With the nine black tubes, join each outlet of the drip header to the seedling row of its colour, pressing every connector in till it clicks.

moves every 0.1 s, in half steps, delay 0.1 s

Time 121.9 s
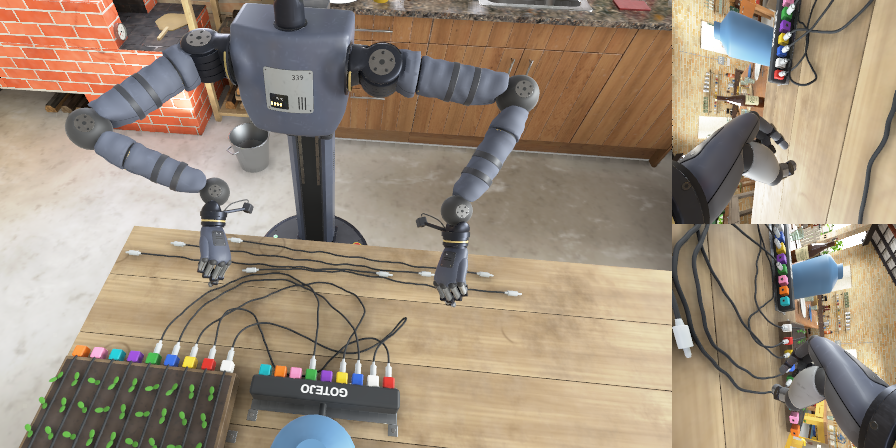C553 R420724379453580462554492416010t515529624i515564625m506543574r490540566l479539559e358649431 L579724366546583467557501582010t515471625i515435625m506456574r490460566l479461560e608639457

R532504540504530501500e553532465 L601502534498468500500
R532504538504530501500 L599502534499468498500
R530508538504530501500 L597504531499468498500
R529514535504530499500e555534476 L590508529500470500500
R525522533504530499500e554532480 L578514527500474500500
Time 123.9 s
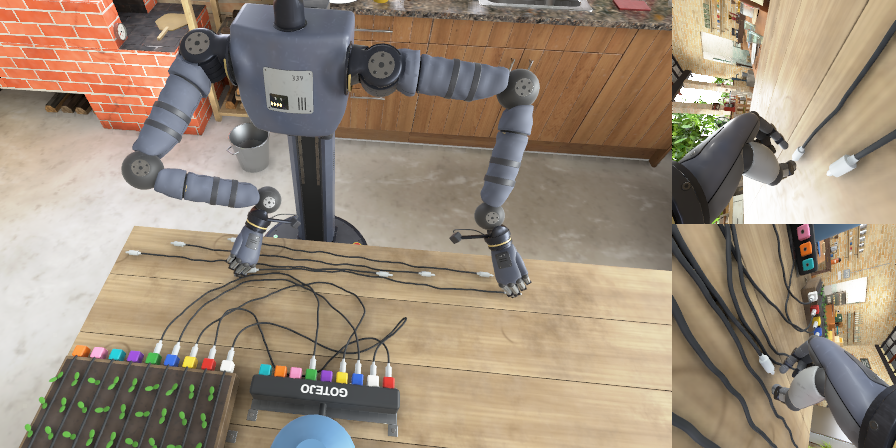C553 R431743396443582495506498400010t515529624i515564625m506543574r490540566l479539559e383673423 L621739380557582493509502600010t515471625i515435625m506456574r490460566l479461560e609639459

R520502501 L500514500
R528500503 L500512498
R532500503 L500512500
R534500502 L500510500
R531500501 L500508500
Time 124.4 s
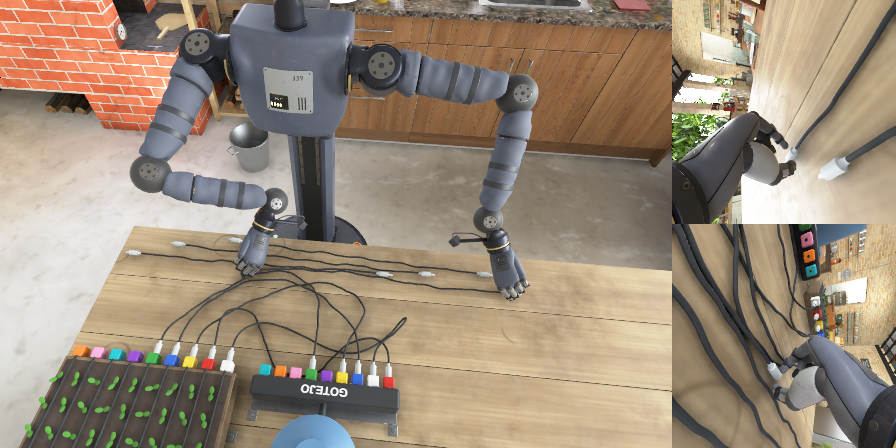C553 R437744397443582495506498400010t515529624i515564625m506543574r490540566l479539559e387675422 L621743380557582493509502600010t515471625i515435625m506456574r490460566l479461560e608641458

R520502503 L500508500
R510502502 L500506500
R504502501t501500501 L500504500
L500504500t502500500
hold
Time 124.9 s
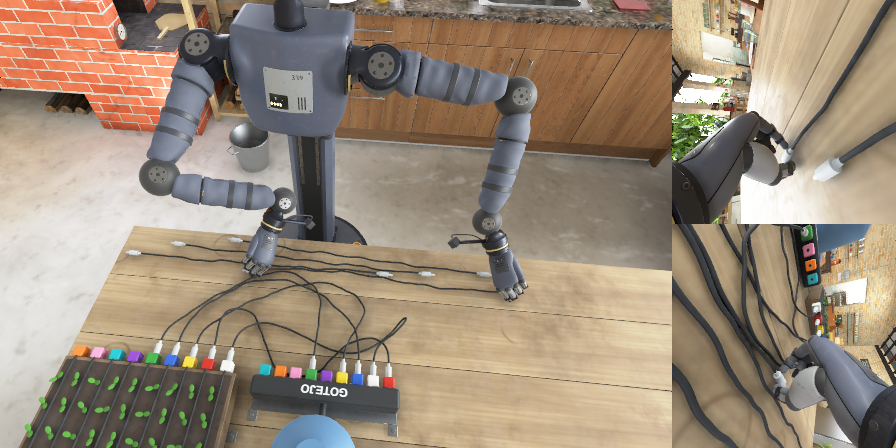C553 R441744397443582495506498400009t514530624i515564625m506543574r490540566l479539559e392677421 L621744380557582493509502600010t513471624i515435625m506456574r490460566l479461560e608642457

hold
Rt502505500i500496500 Lt502495500i500504500
Rt501506500i500495500
Rt502507500i501495500 Lt502494500i501505500
Rt502507500i501494500 Lt502494500i501506500
Ri501493500 Lt502494500i501506500
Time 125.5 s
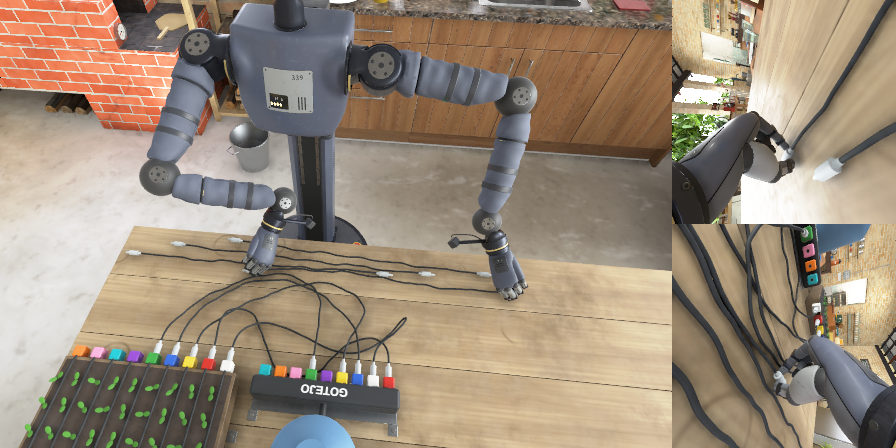C553 R442744397443582495506498400003t514534625i515561626m506543574r490540566l479539559e392677421 L621744380557582493509503600005t514467625i515438626m506456574r490460566l479461560e608642457

Rt501504499i500496499 L502504500502498500500t501494500i501507500
Rt501508497i501492497m500500498r500501498l500500499 Lt501497499i501505499
Rt502510496i502490496m500500497r500500497l501500497 Lt502493497i502509496m500500498r500500498l500500498
Lt502490496i502511495m500500497r500500497l501500497
Rt502511497i502489497m500500497r500500497l501501497 Li502511496m500500497
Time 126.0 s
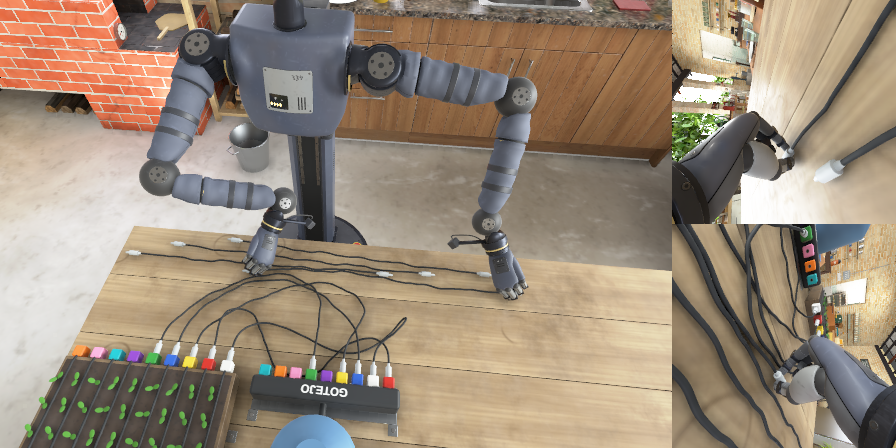C553 R442744397443582495506498400001t514536625i515560626m506544572r490540564l479539557e392677421 L621744380557582493508502600001t514464625i516440626m506456573r490460565l479461559e608642457

Rm500500497r500500497l501500497 Lt501490497i502511497m500500497r500500497l501499497
Lm500500497r500500497
Rm500500497r500500497l500500498 L500504502m500500497l500500498
Lm500500497r500500497l500500498
Rm500500497r500500497l500501498
Lm500500497r500499497l500499498
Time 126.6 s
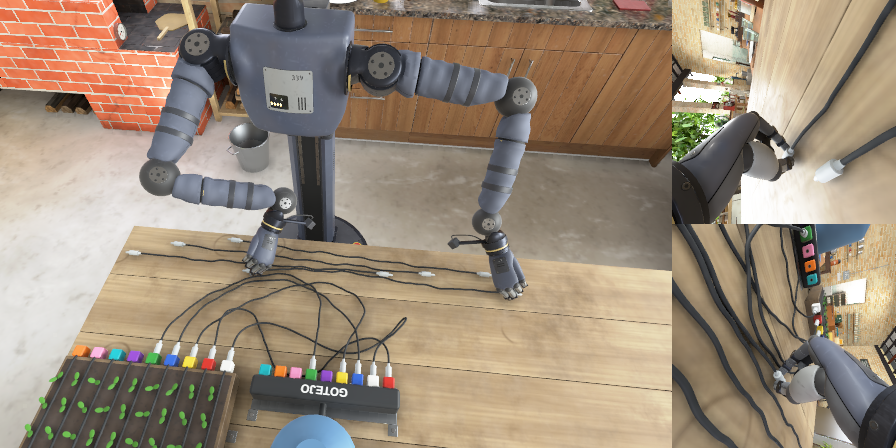C553 R442744397443582495506498400000t514537625i516560626m506544567r491540559l479539553e392677421 L621744380557582493508502600001t514464624i516440626m506456568r490460559l479460554e608642457

Rt501510497m500500497r499501498
Rm500500497l500501499 Lm500500497l500499498
Lm500500497r499499499
Le500504502
Ri502488496m500501499r500501499l500501499e501494496
Re503492497 Lm500499499r500499499l500499499e500508508
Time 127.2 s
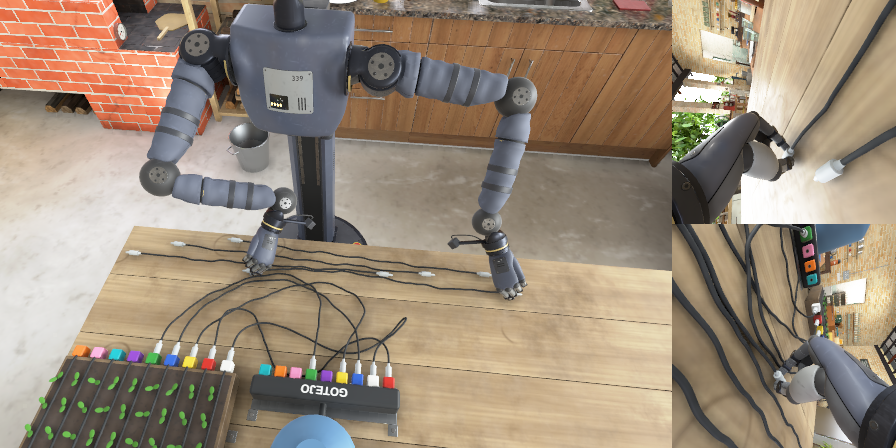C553 R442744397443582495506498400001t514537625i516560626m506544563r490541557l479541551e392677421 L621744380558582493508502600001t514464624i516440626m506456563r490458557l478459552e608642457

hold
Ri502490497r500502500
Ri502489497
Le499506504
Rr500500499 Le500512508
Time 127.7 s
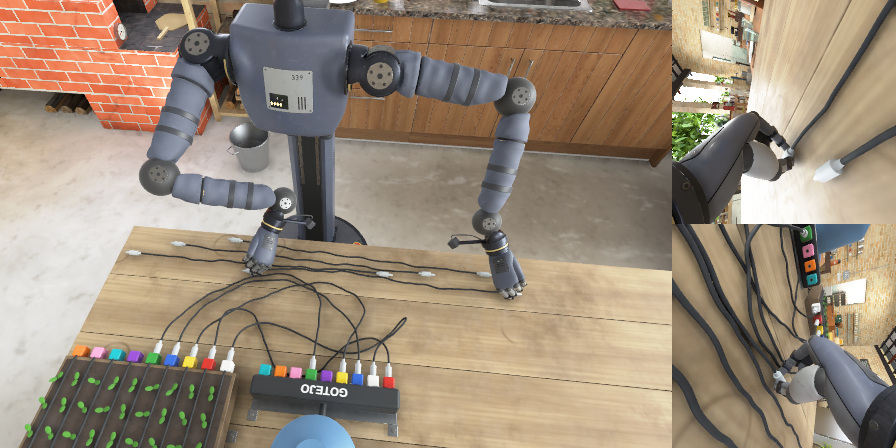C553 R442744397443582495506498400001t514536625i516560626m506545563r490543556l478542551e392676421 L621744380557582494508502600001t514464624i516440626m506455563r490458556l478458551e608643458

hold
hold
Le501512513
hold
Le501514515
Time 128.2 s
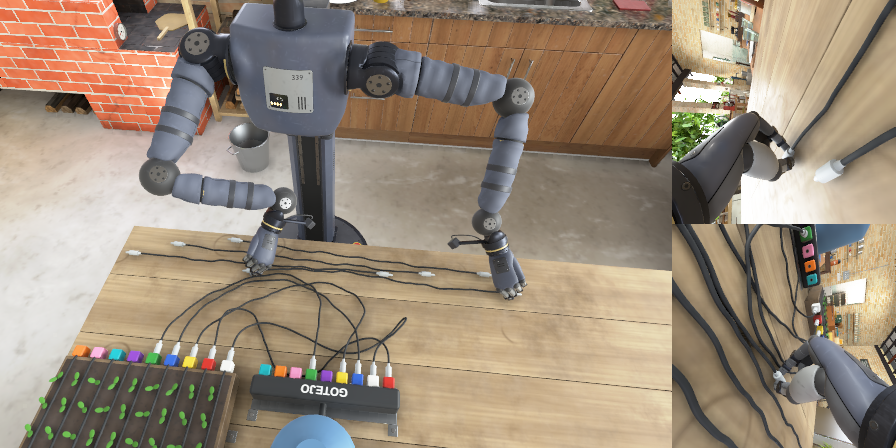C553 R442744397443582495506498400001t514536625i516560626m506545563r490543556l478542550e392676421 L621744380557582494508502600002t514464624i516440626m506455563r490458556l478458551e609645460

hold
Le500520518
L498506500500502500500e499528522
R500502500 L500504502e499522522
R500500500 L500502500
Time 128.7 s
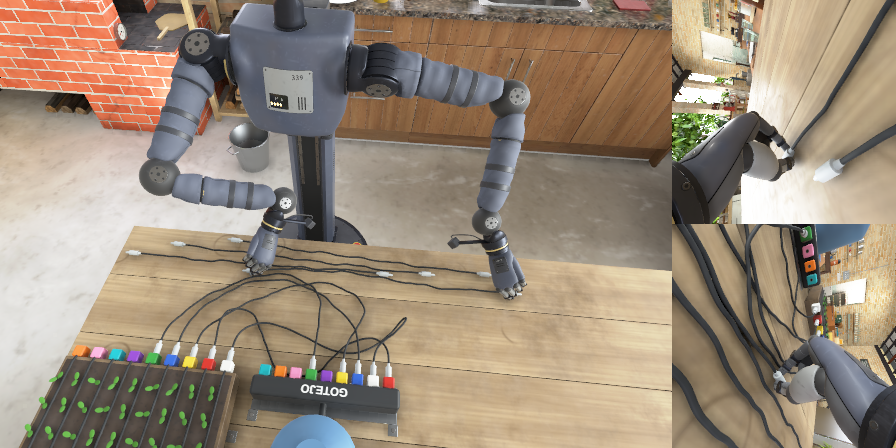C553 R442744397443582495506498400001t514536625i516560626m506545563r490543556l478542551e392676421 L621744380558581493509502600002t514464624i516441626m506455563r490458556l478458551e609648464

R502496499 L498498500
R504490499t502509498i501490497 L496492501
R506482499t502507498i501493497m500500501r500500501l500500501 L494480501t502491498i501509498r500499500
R508474500t502506498i501493498m500499503r500499503l500499502 L490466500t501494498i500507498m500501501r500500501l501501501
R508468500500498500500m500499504l501499503 L484458500500504498500i500506498m500501503r500500502l501501502e490400428
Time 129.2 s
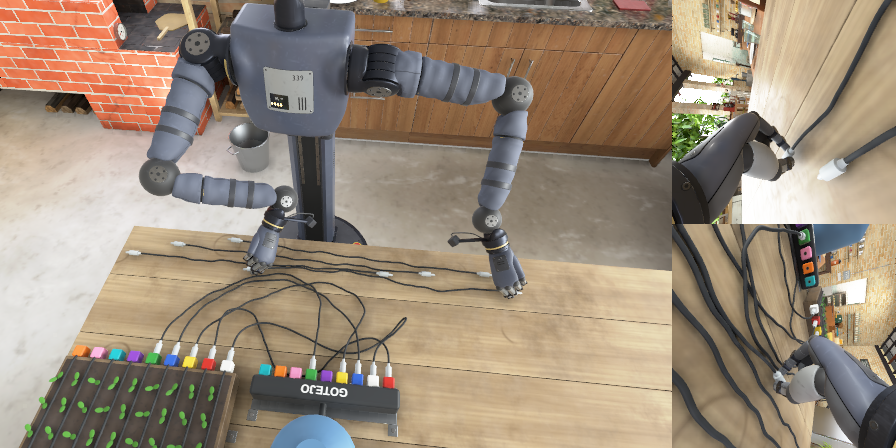C553 R443741397443582495506498400002t515536625i516560626m506545563r490543556l478542551e392675420 L621741380557582493509502600002t514464625i516440626m506455563r490457556l478458551e609646463

R511464498500492502500t501507498r500499503l501499503 L476454498499518498500t501494498m500501504r500501503l501501503e481390424
R511460498497484503500 L473452500496528499500e482410455
R505458497497476505500 L469456501494532499500e486436480
R496458491497472505500 L459464499494534499500
R483466484497470505500 L452476495496536499500
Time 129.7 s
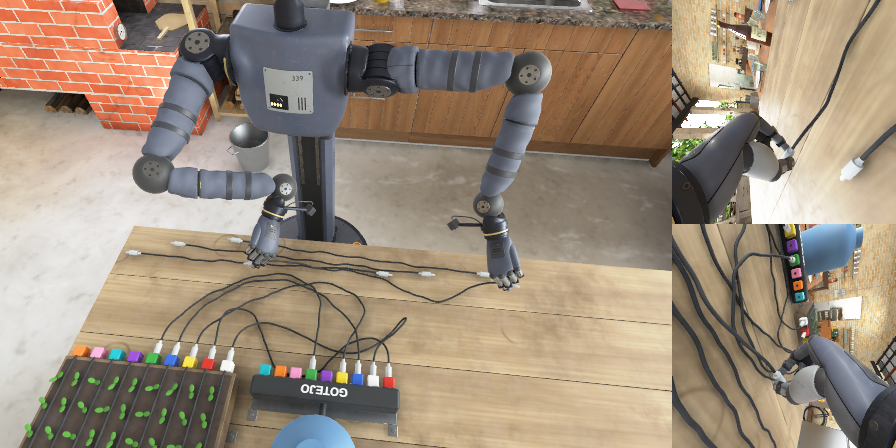C553 R445731396442580486520497402002t515535625i516560626m506544567r490541560l479540554e392669417 L613729379556580478530505595001t514464624i515440626m506456566r490458559l479459554e605622450

R470478479497470505500 L445484487496538499500
R463490475497472505500 L442494484496538499500m500500501r500500501l500501501
R458496476497472505500e446456510 L438498483498536501500
R456498475497470503500e443454515 L436500483498536501500
R455500475497470503500e440454521 L435500481498538501500
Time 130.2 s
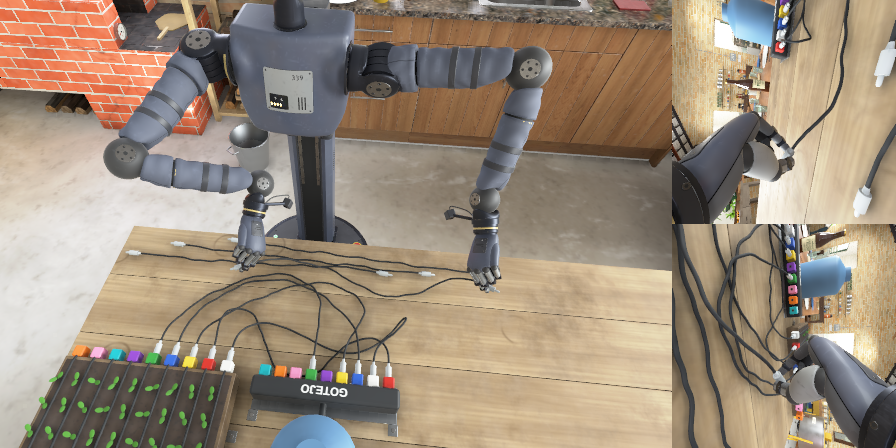C553 R436727389444576468546496411002t515535625i516560626m506544567r490541560l479540554e380658418 L598726375545579458560508580001t514464624i516440626m506456567r490458560l478460555e606620452

R455502475498470501500e437464530 L433500480500538502500
R455502475498470501500e428478545 L431500480500538502500t501493498i501508498
R453502474498472501500e426488554 L425500478501536502500t501492498
R458500478498476501500e439492551 L433500480502532500500t501491498i502509498m500500499r500500499l501499499
R471498483500482502500t502509498i501492498e461492536 L456498486502522500500t501490497i502510497m500500498r500500498l501499498
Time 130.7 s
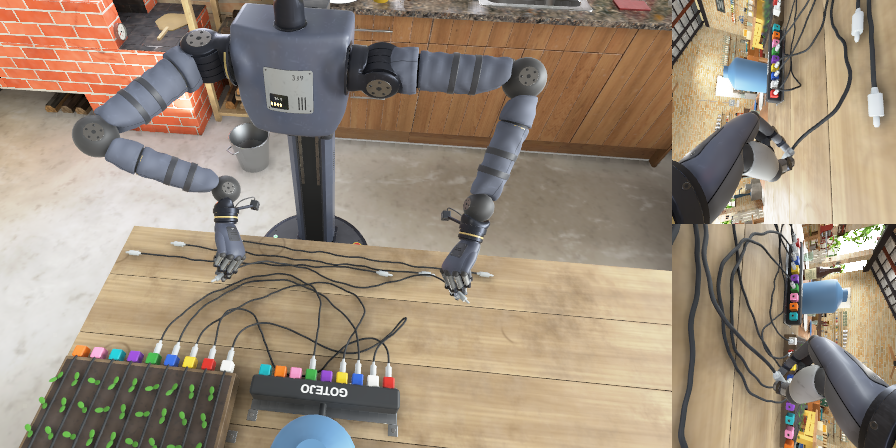C553 R424727382453574452568495427002t515535625i516560626m506544567r490541560l479540554e363650428 L578726369528579446583508555001t514464624i516440626m506456567r490458560l478460555e608629456

R482500490500488502500t501508498r500500499e476494523 L471500491500512500500t501489497i502511497m500500497r500499497
R488500491500492500500t501507498i500493498e484496515 L477500493500510500500t501492498i501508497m500499498l500499498
R487500493500494500500m500500501r499500500e486500517 L475502494502510500500t501494499i500506498m500499500r499500500l500500499
R487498493500492500500r500500501e483498519 L475498492502510500500m500500502r500501501l500501501
R485500492500492500500e486498517 L479500493500508500500r500501502l500501502
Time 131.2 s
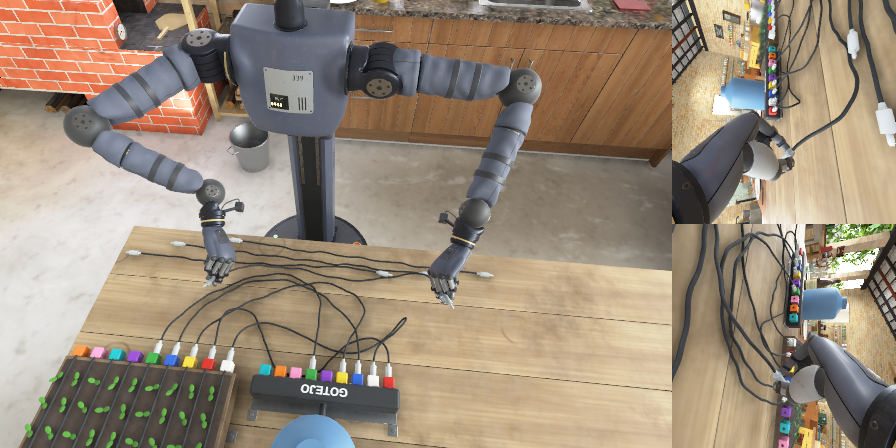C553 R420727379457574447575496434002t515536625i515560626m506544567r490541560l479540554e355649434 L571727367522580444589507545002t514465625i516441626m506455565r490458558l478459552e609637458

R485500492500492500500e488496516 L479500493500508500500t502493498m500501502
R482500490500490500500e482498523 L469500491502514500500
R477500486500486500500e477496527 L458498488502518500500e493544503
R473500485500486500500 L450498486502520500500e493548496
R469500482500484500500 L445498481502520500500e488554489
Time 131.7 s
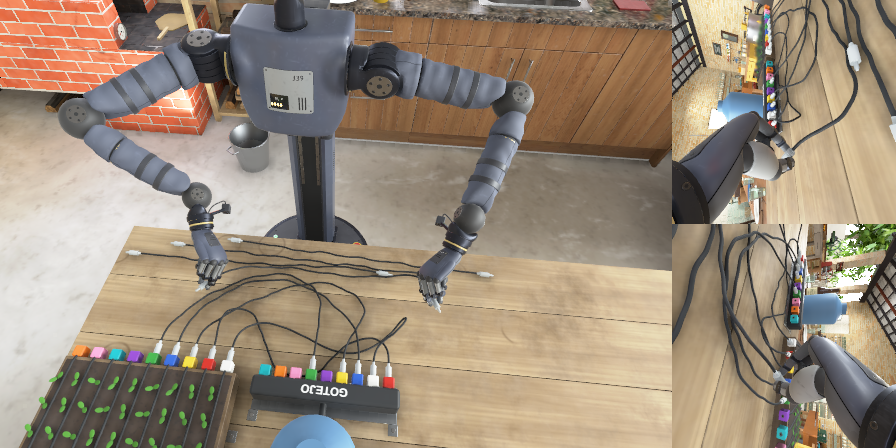C553 R415727376463573443581496442002t515536625i515560626m506544568r490541560l479540554e350648440 L562726364515580442594506534001t514465625i516441626m507456567r490459560l478460554e608646459

R460502476501478502500 L429502477504524499500e481572483
R450500470501474502500 L412500471505528497500
R443500464501472502500 L403500469505528497500
R439500463504470501500 L401498468505526497500t501492497i501507498r500500501
R441502463509472504500 L399498468503524497500t501491497
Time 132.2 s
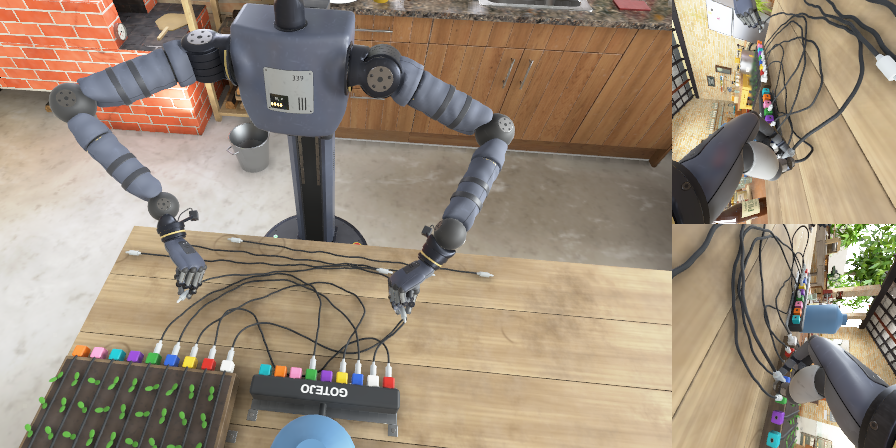C553 R403727368474573437592499461001t515536625i515560626m506544568r490541560l479540554e345643447 L540727357503582443599504511001t515465625i516441626m507456567r490459560l478460554e602665453

R443500464513474507500 L401498468502520499500t501492498m500500499r500500499
R449498461514476510500 L401500468502516499500t501493498i501506498r500500499
R449500461516478510500 L403500469502514499500m500500501
R452506460518480512500 L404502469502512499500r500500501
R454514458518482512500e539486449 L409504468502508499500t500494498
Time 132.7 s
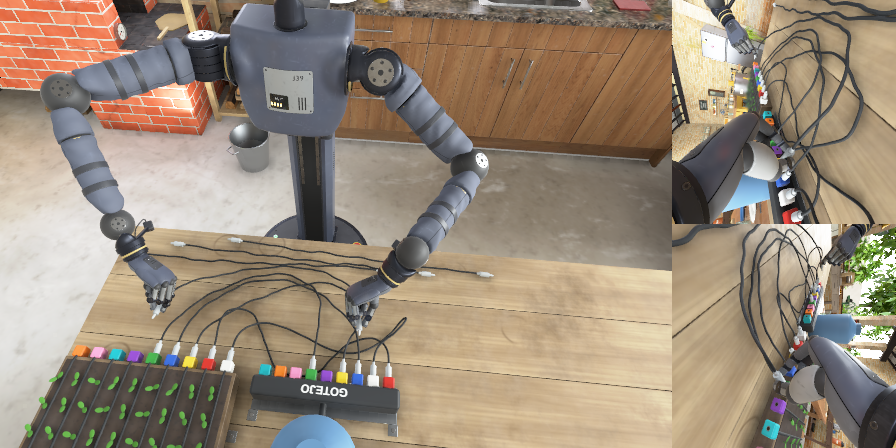C553 R389727358483579442598509483001t515536625i515560626m506544568r490541560l479540554e347633443 L513727349496584445600501494001t515464625i516440626m507456567r490459559l478460554e587680437

R469524458514486511500e535514455 L424516464500504500500
R484532461508492508500e529534466 L446528459500504500500e466516480
R494530464e522542474 L469534458500502500500e452516470
R498524467t499507498i501493498e519540482 L487532458t501493498i501507498
R497516470500500500500e518530486 L495524462
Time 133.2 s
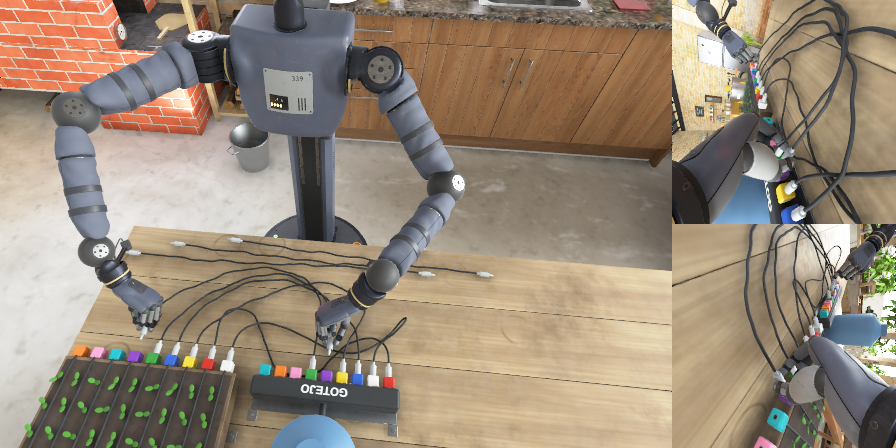C553 R383734348482583447598517493001t515536625i515560626m506544568r490541560l479540554e356638432 L498733339494584446600501491001t514465624i516440626m507456568r490459560l478460554e571686424

R498510475e518522484 L498514467
R500502484e511512490 L499504479
Re502504499
hold
hold
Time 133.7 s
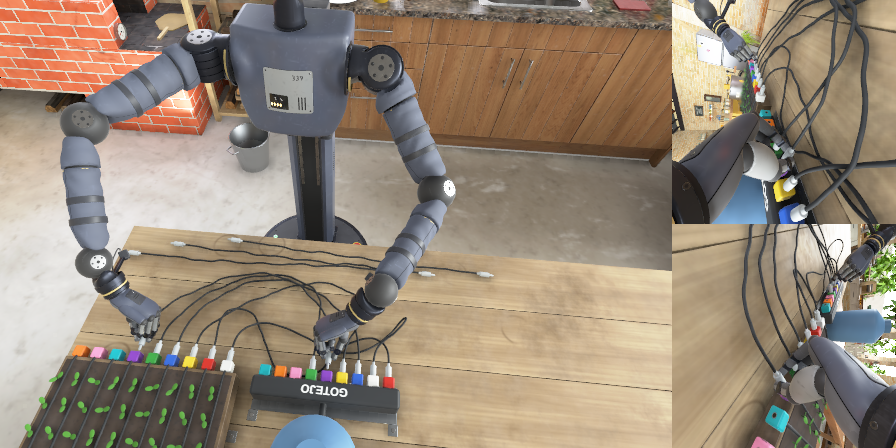C553 R382736343482583447598517493001t514536625i515560626m506544568r490541560l479540554e359643429 L497736333494584446600501491001t514465624i516440626m507456568r490459560l478460554e564687421

hold
hold
R499500498502500500500 L501502496
R499498496 L499502494502500500500
R499498494502500500500 L500500492
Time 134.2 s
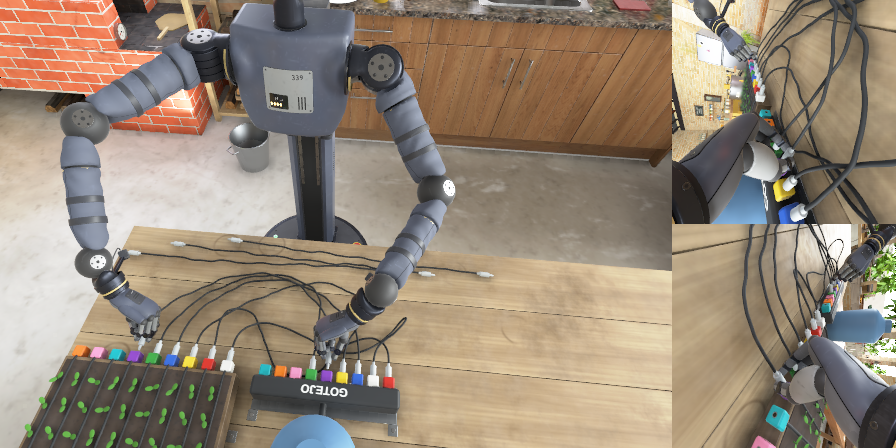C553 R382736343482583448598517493001t514536625i515560626m506544568r490541560l479540554e359643429 L497736332495584446600501491001t514465624i516440626m507456568r490459560l478460554e564687421

R499500494 L499498494
R500502492 L500500492
R500500492 L500500492
hold
hold
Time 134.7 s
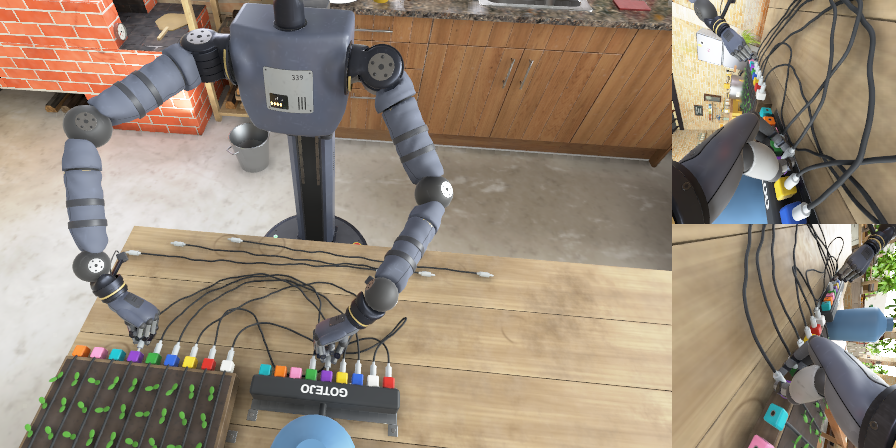C553 R382736341482584449598517493001t514536625i515560626m506544568r490541560l479540554e361643428 L497736330494585447600501491001t514464624i516440626m507456568r490459560l478460554e562687419

hold
hold
Rt501508498i501491497 L500498498t500492498i501508498l501500501
R500498498t502512496i502487495m500500499r500500499 L499498498t501488496i502512496m500500499r500500499l501500500
Rt502514496i503485495m500500497r499501498l500501498 Lt501486496i502514496m500500497r500499498l500499498
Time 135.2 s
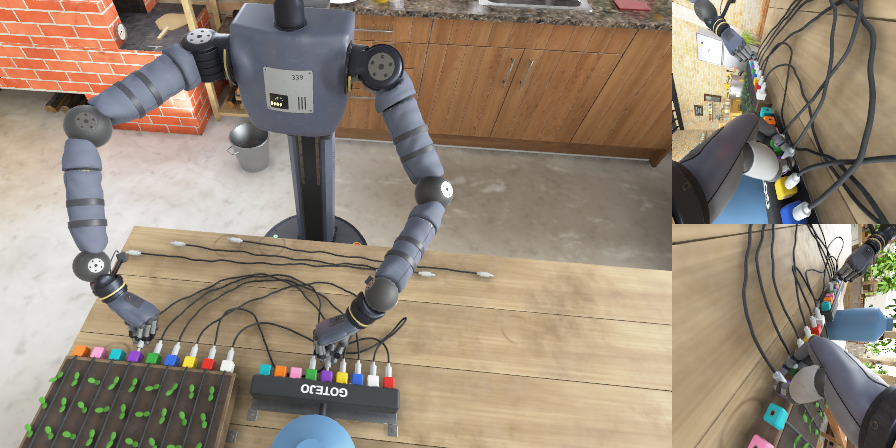C553 R382736341482584448598517493001t514536625i515559626m506544568r490541560l479540554e361643428 L497736330494585447600501491001t515464624i516440626m507456568r490459560l479460555e562687419

R499500496t502515495r499501497 L499500496t501485495i503516495r500499497
R499500496m500500497 Lt501486496i503514496m500500497l500499498
R499500494m500501498r500501498l500500498 L499500494t501484495i503517494m500499498r500499498l500499498
R500500490t501517494i502483493 L498500489t501481493i502519492m500499498
R499500485t501519493i502480492 L499500485t501478492i502522491
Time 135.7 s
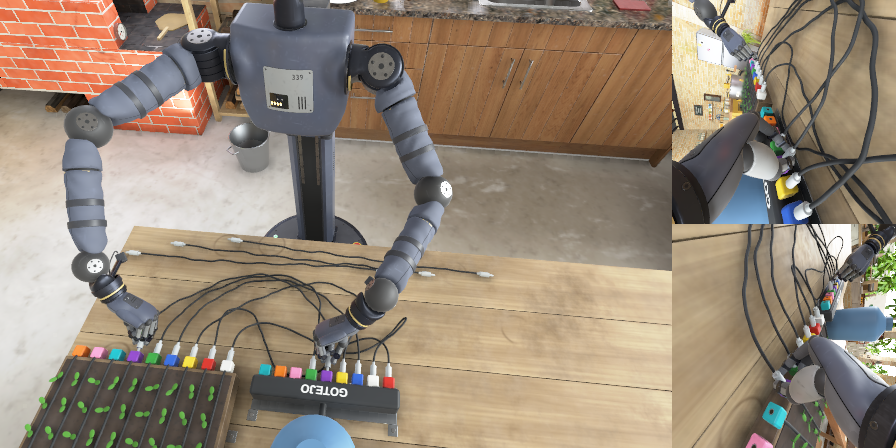C553 R382736340482584448598517493001t515536625i517559626m507545564r490543557l478541552e362644427 L497735330494585447600501491000t515464625i517441626m507456564r490457557l478458551e562686418

R498500481t502522492i503477491m500500499r500500499 L500500482t501476490i504524489r499500499
R497502479t502525490i504476489 L501502478t501473488i505526488
Rt502527489i505473488 L501502480t501472487i506527487
Rt501528488i505472487 Li505527487
R499502487l500501500 Lt500473488
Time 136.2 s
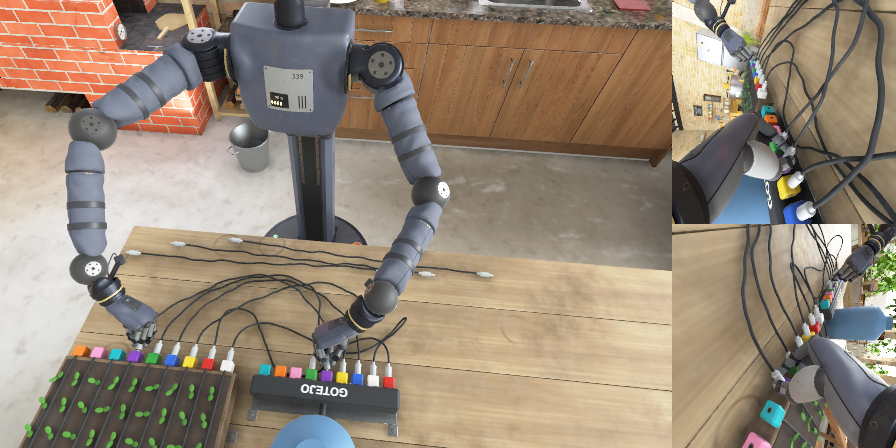C553 R382736339482584449598517494000t516537625i517559626m507545563r490543556l478541551e363645426 L497735328494585448600501490000t516463624i516441626m507455563r489457556l478458551e560686417

hold
L501502486
Rt501525490i505475489 Lt500476490i504525489
R496502489t500512496i502488496 L501502488t499489496i501512496
Rt500499500i500501500 L500502490t500501500i501500500
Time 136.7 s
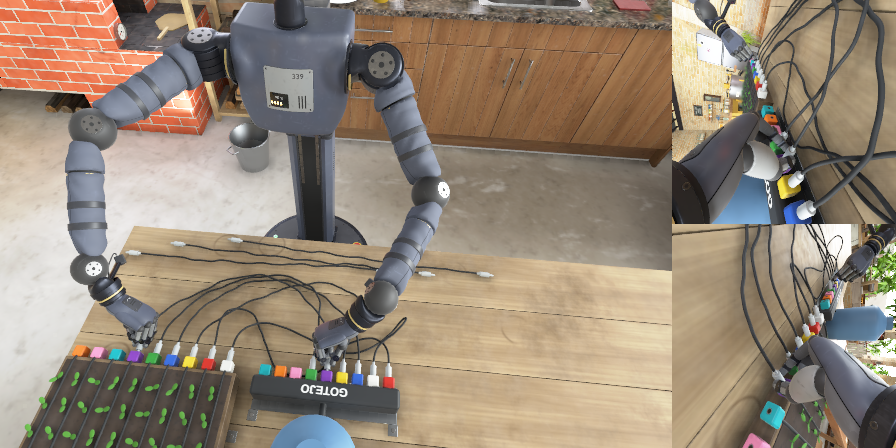C553 R382735339482584449598517494000t516537625i516559626m507545563r490543556l478542551e364645426 L497735328494585447600501490000t516463624i516441626m507455563r489457556l478458551e560686417

R497502493t500498500i500502500 L502502492t500502500i501498500
R499502498t500497500i500502500 L503504497t499503500i500497500
R500504510t499496500i499503500 L502504511t500503500i500497500
R501504523t499494499i499505499m500500502r500499502l501498502 L503504523t499505500i499496500m500501503r500502502l500501501
R503504530m500499507r500499504l500499503 L501504529i499497499m500503504r500501504l501502505
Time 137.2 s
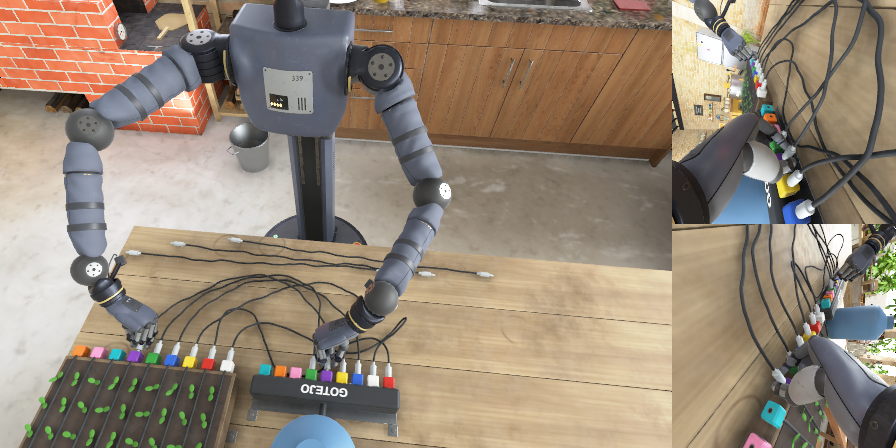C553 R382736339482584448598517493007t516533625i515563626m507545563r490543556l478542551e362644426 L497736329494585447600501491006t517467625i517437626m507455563r489457556l478458551e561686418

R504504528t499497500i500501500m500499505l500499504 L500504527t499503500i499499499m500502507l500501503
R502504517i500499500m500497505r500498506l500499503 L500504516t499501500m500499505r500501506l501502505
Rm500498504r500499505l501498504 Lm500500504l501501504
Rt500501500r500499505 Lr500501505
Rr500500502l501499504 Lm500500502r500500502
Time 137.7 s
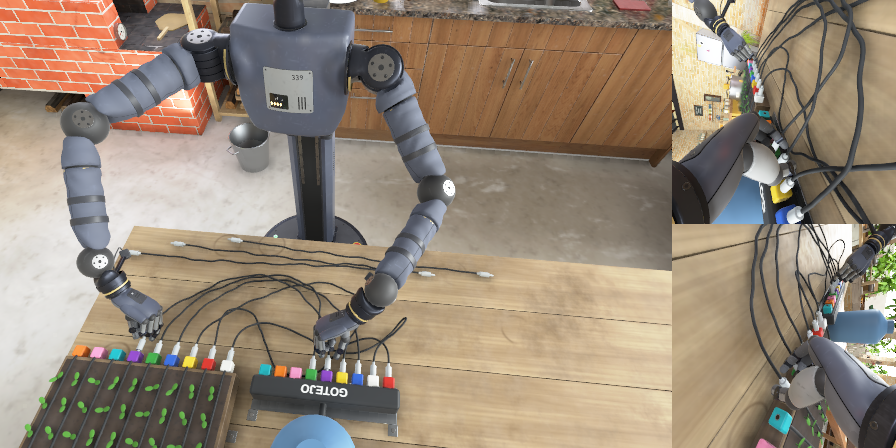C553 R382737344482584448598517493010t515528625i515565625m507542571r490540564l478539557e359643429 L497737333494585447600501491010t515471625i516435625m507457571r490460564l479461557e564687421

Rt500503500i500499500m499502503r500500502 Lt500498500m499499503r500500502l500500502
Rt500506500i501495500 Lt500494500i500504500
hold
Rt500505500i501495500 Lt500495500i500504500
Rt500505500i500495500 Lt500495500i500504500
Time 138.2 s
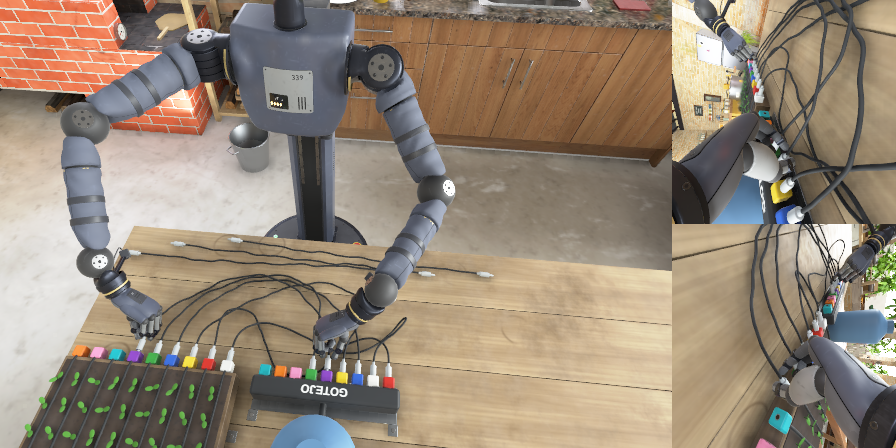C553 R382737344482584448598517493003t515534625i516561625m506543574r490540566l479539560e359643429 L497737333494585447600501491003t515466625i516438625m506457574r490460566l478461560e564687421

Rt500505500i500495500 Lt499495500i500504500
Rt499505500i500495500 Lt499495500i500505500
Rt499506500i500496500 Lt500495500i501505500
Rt500506498i501494498r500500499 Lt500497499i500501499
Rt501511496i502489496m500500498r500500497l500501498 Lt501492498i501507498m500500499r500500499l501500499
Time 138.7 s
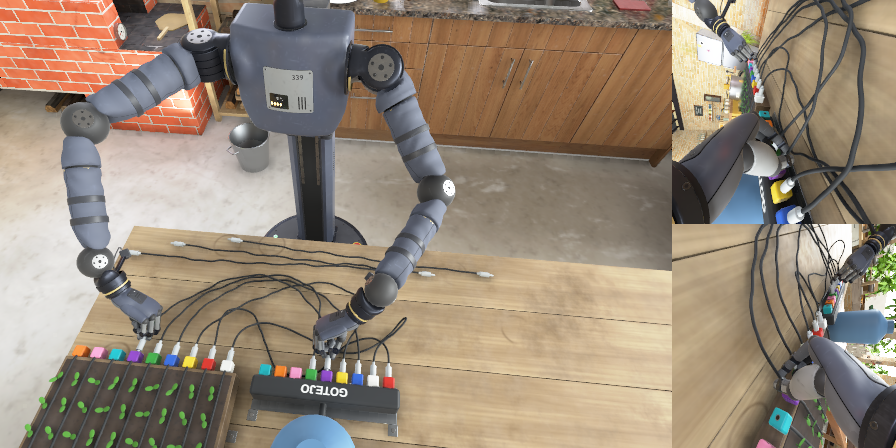C553 R383737344482584448598517493000t515539626i516557626m506544574r490540566l479539560e359643429 L497737333494585447600501491000t515461625i516442626m506457574r490460566l478461560e564687421

Rt501515495i503485495m501500497l501500497 Lt501487496i502511496m500500497r500500497l501500497
Rt501515495r500500497l501501497 Lt501486495i502514496
Ri502485495m500500497r500500497l501501497 Lt501486495m500500497r500500497l501500497
Rm500500497r500500497 Lt501486495m500500497r500500497l501500497
Rt501516494m500500497r500500497l500500498 Li502513495m500500497
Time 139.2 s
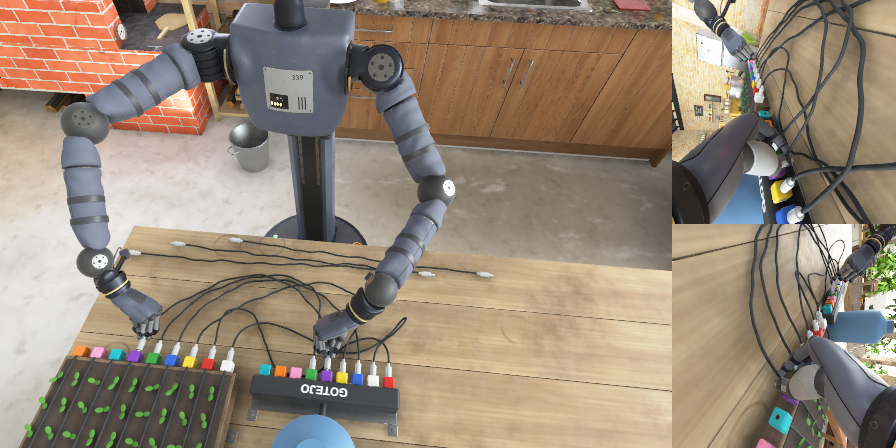C553 R382737344482584448598517493000t516539625i516555626m506544570r490541562l479540556e359643429 L497737333494585447600501491000t515460625i516443626m506456571r490460563l479461556e564687421

Rm500500497r500500497l500500498 Lt501485495i502514495m500500497r500500497l500500498
R500500498i503485494m500500497l500500498 Lm500500497r500499497l500500498
Rm500500497r500501497l500501498 L500500498t501484494m500500497l500500498
R499498496m500500497l500501498 L501498496m500500497r500499497l500499498
R500496492 L500496492
R499496487 L501496486m500499497r500499498
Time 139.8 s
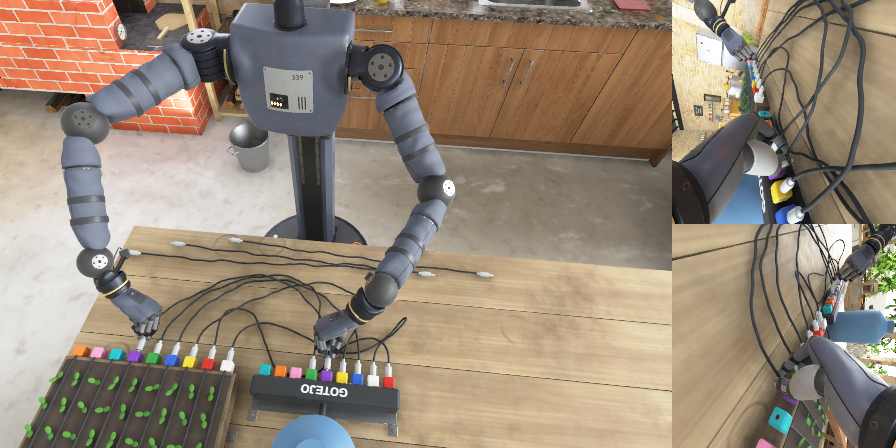C553 R382737344482584448598517493000t516539625i517555626m506544565r490541557l479541552e359643429 L497737333494585447600501491000t515460625i516444626m506456566r490459558l479460553e564687421

R498498481m500501499r500501499l500501499 L503496480
R497498477 L504498474r500499499l500499499
R495500476 L502500474
hold
R497500479
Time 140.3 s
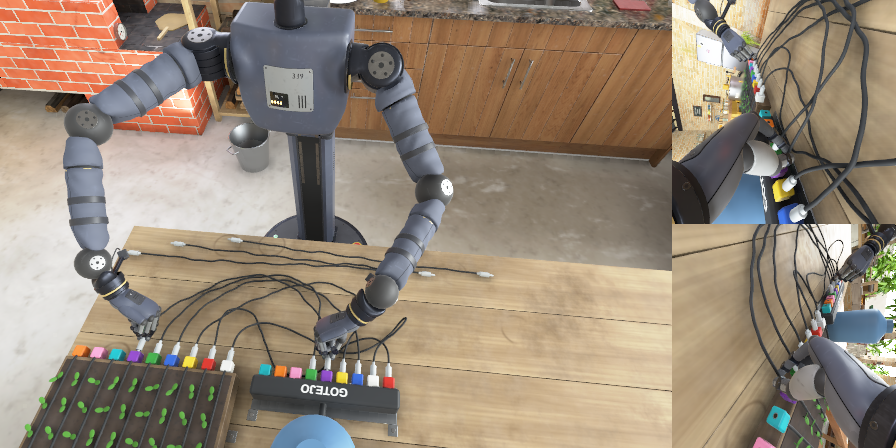C553 R382736343482584449598517494000t518540625i518556626m506545563r490542556l478542551e361644428 L497736332494585448600501490000t518459625i516443626m506455563r490458556l478459551e562687419

hold
L505500481498498500500
hold
R495498478 L507502477
R493498476 L508502473
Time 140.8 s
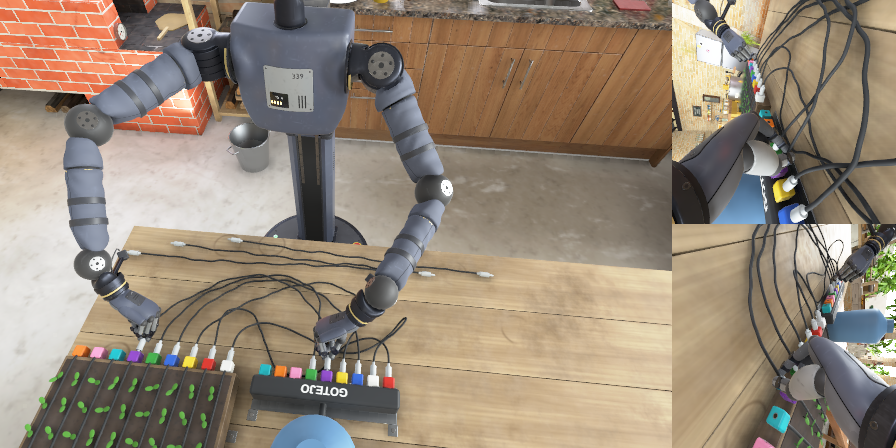C553 R382736343482584449598517494000t519541625i518557626m506545563r490542556l478542551e361644428 L497736332494585448600501490000t518459625i516443626m506455563r490458556l478459551e562687419

R495498470 L510502467
R494500464 L507500461
R493500459 L506500456
R492500457 L507500452
hold
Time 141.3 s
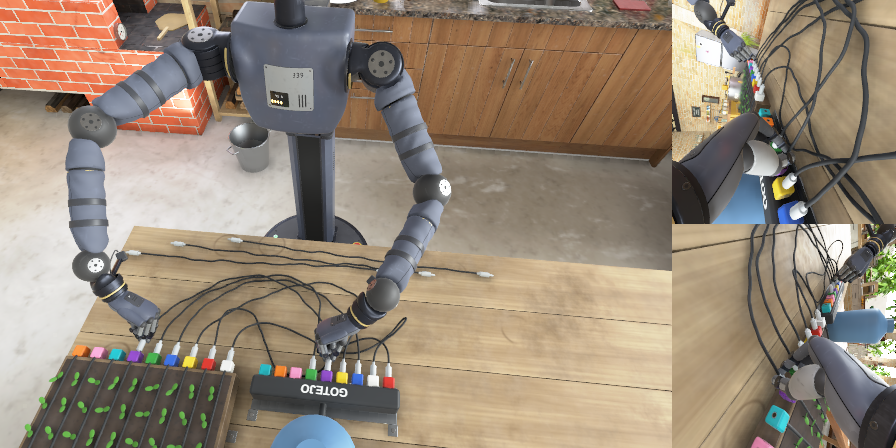C553 R382736342483585450598517495000t521542624i518558627m506545563r490542556l478542551e363645426 L498736331494585448599501489000t518459625i516443626m506455563r490458556l478459551e561686418

L509502463
R492500473 L504502474
R495500486 L501502488
R495502495 L499502498
R496500499 L499500504
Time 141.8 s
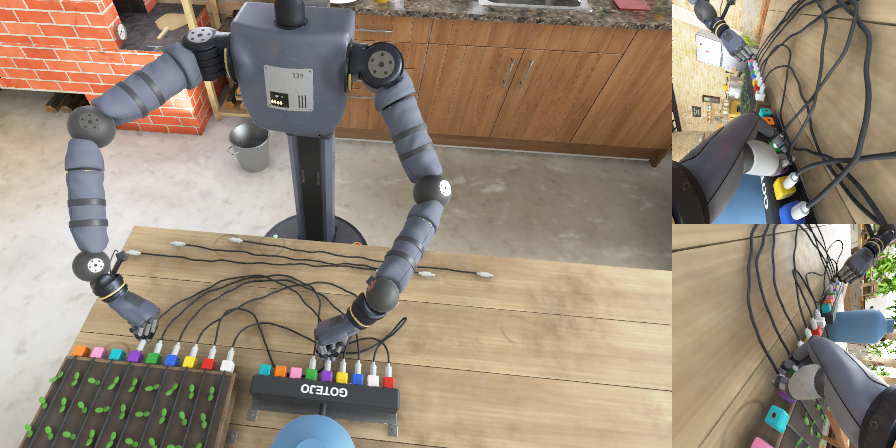C553 R382736342483584449598517495000t521542624i518558627m506545563r490542556l478542551e362644427 L498736331494585448599501490000t518459625i516443626m506455563r490458556l478459551e562686418

R498500500
hold
R497500497 L498500500
hold
R497498495
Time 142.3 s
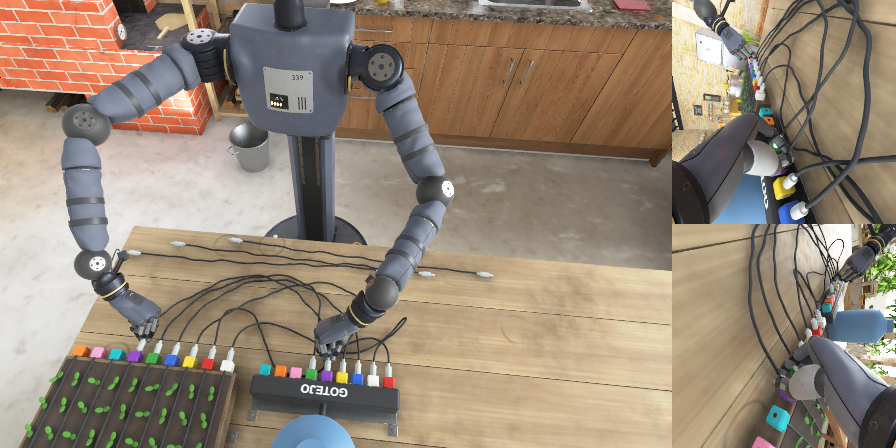C553 R382736343482584449598517494000t520542624i517558627m506545563r490542556l478542551e360643428 L498736331495585447600501491000t517459625i516443626m506455563r490458556l478459551e563687419

R496498493
R493496488
R490496479
R491496467
R491496459
